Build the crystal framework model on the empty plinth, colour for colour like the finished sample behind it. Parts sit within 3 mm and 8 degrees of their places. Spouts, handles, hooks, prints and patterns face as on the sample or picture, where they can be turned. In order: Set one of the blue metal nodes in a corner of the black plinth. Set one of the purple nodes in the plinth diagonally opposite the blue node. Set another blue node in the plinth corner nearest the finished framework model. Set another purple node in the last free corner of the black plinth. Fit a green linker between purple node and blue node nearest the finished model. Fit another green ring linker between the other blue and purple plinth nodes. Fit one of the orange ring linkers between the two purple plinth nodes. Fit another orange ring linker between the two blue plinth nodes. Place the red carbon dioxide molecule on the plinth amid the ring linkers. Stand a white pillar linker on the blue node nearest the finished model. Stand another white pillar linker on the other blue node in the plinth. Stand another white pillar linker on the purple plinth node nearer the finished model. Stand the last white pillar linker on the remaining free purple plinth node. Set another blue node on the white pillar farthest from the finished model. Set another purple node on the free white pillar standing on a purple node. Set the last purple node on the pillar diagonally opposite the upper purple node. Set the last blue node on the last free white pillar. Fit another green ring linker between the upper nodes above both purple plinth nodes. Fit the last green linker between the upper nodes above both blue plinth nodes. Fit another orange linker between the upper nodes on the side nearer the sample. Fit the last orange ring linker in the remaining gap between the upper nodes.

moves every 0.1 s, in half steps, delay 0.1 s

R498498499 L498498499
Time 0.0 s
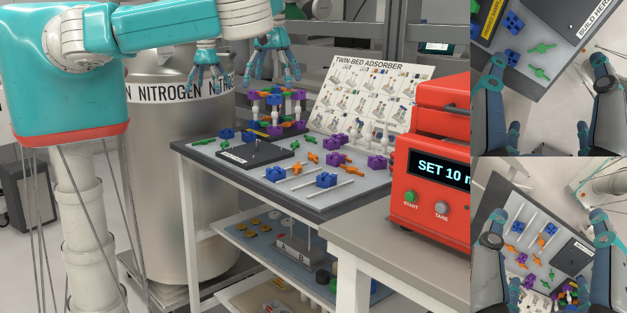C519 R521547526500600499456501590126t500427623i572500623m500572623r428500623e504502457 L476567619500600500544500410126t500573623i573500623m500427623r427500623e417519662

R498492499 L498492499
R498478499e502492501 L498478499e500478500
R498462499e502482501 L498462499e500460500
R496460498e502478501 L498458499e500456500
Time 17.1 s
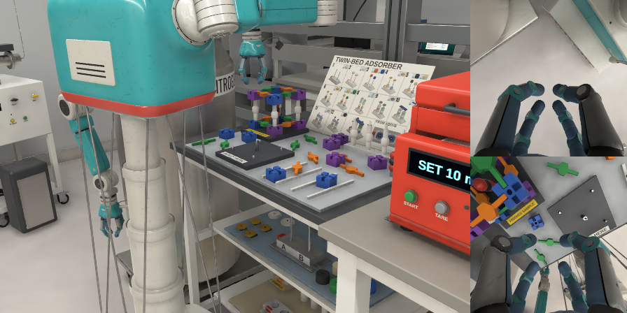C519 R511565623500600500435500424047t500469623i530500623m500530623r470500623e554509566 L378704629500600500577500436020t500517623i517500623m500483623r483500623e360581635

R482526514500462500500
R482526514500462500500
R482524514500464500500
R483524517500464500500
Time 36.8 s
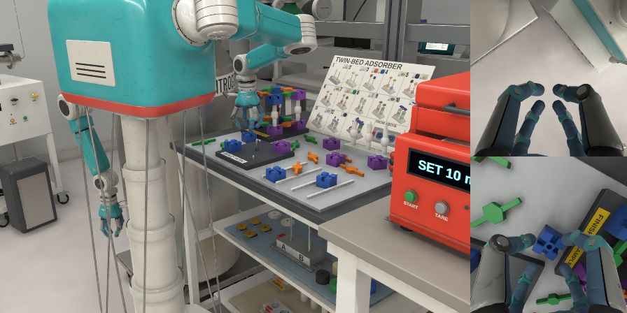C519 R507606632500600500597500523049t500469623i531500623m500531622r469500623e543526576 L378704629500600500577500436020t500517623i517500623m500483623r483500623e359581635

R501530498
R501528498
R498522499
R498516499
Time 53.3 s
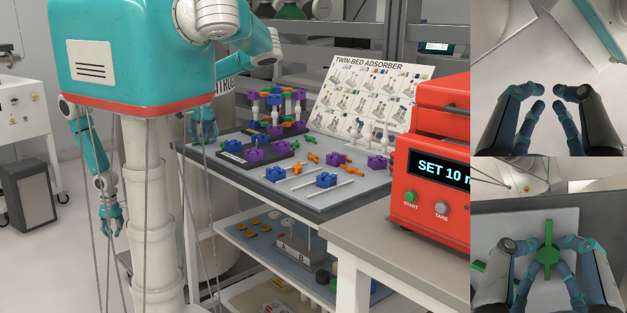C519 R468617630500600500523500597032t500477623i523500623m500523623r477500623e520534588 L378704629500600500577500436020t500517623i517500623m500483623r483500623e359581635

Rt500509496i486500494m500487494r513500494
Rt500518491i474500486m500475487r525500487
R500496500t500522487i469500480m500469481r530500481
R503480499501502498500t500521488
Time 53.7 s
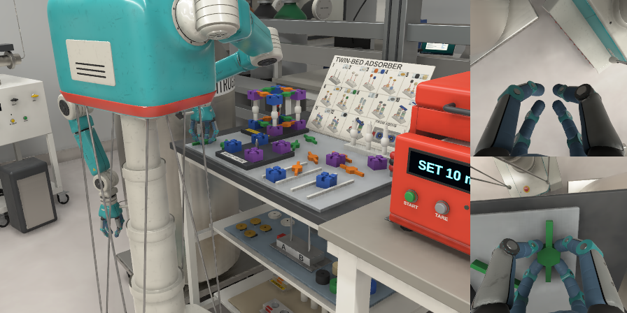C519 R468617630500600500523500597025t500481622i519500622m500519622r481500622e520534588 L378704629500600500577500436020t500517623i517500623m500483623r483500623e359581635

R508464495501506498500i471500482m500472483
R527464487500516500500t500520489i472500482r528500483
R544472476499524502500i472500483
R553478473500530500500
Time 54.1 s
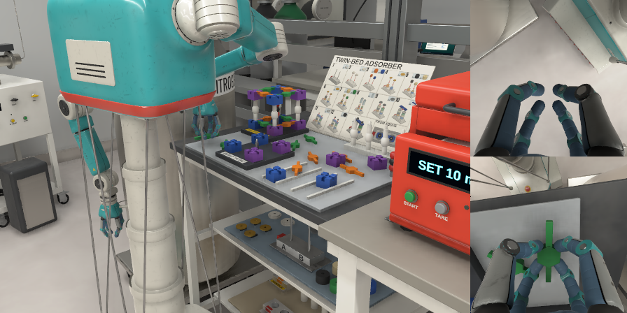C519 R472611628500600500531500595024t500481622i519500622m500519622r481500622e524530588 L378704629500600500577500436020t500517623i517500623m500483623r483500623e359581635

R553480473500534500500t500519489i473500483m500473484r527500484
R549482474500536500500
R544484474500536500500
R543486478500536500500
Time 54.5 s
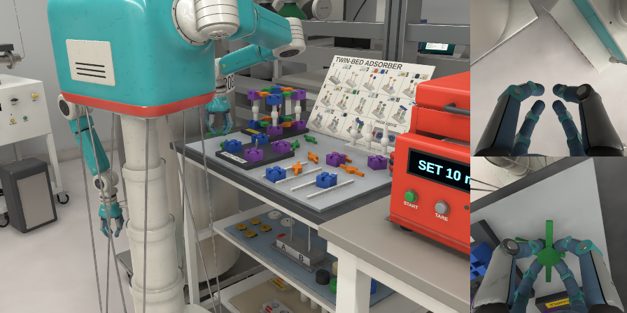C519 R484607622500600500554500584025t500481622i519500622m500519622r481500622e536527581 L378704629500600500577500436020t500517623i517500623m500483623r483500623e359581635

R542486480498534499500
R540486479498534499500
R538486478500536500500
R538486478500536500500
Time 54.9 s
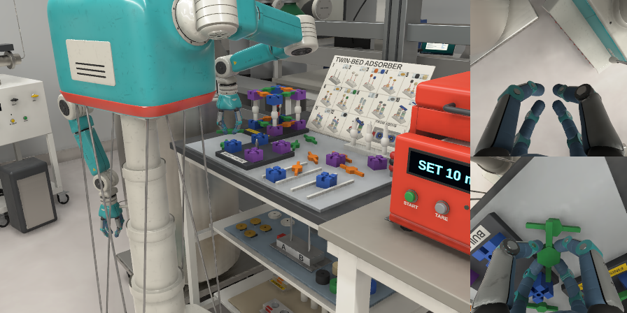C519 R493605618500600500575500566025t500481622i519500622m500519622r481500622e544526575 L378704629500600500577500436020t500517623i517500623m500483623r483500623e359581635

R538486480500534500500
R538486480500534500500
R540486479500536500500
R540486479500536500500
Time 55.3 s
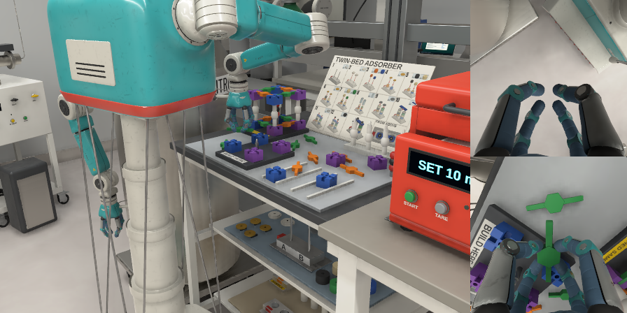C519 R502602613500600500591500541025t500481622i519500622m500519622r481500622e552524566 L378704629500600500577500436020t500517623i517500623m500483623r483500623e359581635

R540484479500534500500
R543484478500534500500
R543484478500536500500
R545484477500536500500
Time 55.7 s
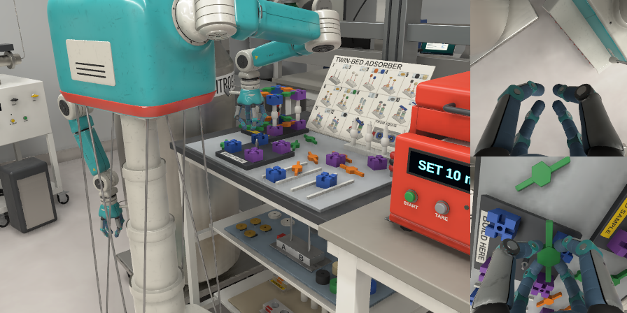C519 R510599609500600500598500519025t500481622i519500622m500519622r481500622e556522560 L378704629500600500577500436020t500517623i517500623m500483623r483500623e359581635

R548486476500534500500
R549494474500532500500
R546506475500528500500
R532520483500522500500
